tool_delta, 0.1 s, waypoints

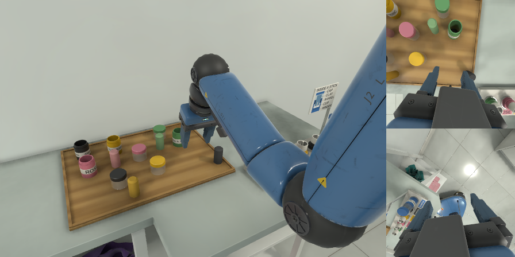R 665 270 692, 0 100 0, 97 0 -24, 94. L 10 374 576, -12 94 32, 93 -1 37, 55. Base. Camera 475, 0 51 86, 100 -1 0

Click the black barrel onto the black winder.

R500500499500500499500 L525451508501501499500 B500499500
